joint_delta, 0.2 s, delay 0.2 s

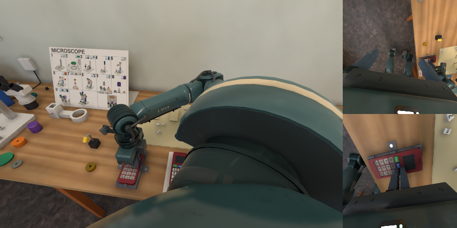R joints 52 60 -70 132 -113 92 43, 316 -214 823, 0 0 -100, 43 -90 0, 5. L joints 121 24 -98 83 -63 98 -122, 470 97 1120, 0 0 -100, 0 -100 0, 110. Torso joints 353. Base. Head -57 43. Camera 74 -69 1286, 40 -61 -68, -84 -55 0

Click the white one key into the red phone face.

R494613546485556463494518 L500499500498500501500500 B500500500 E500500
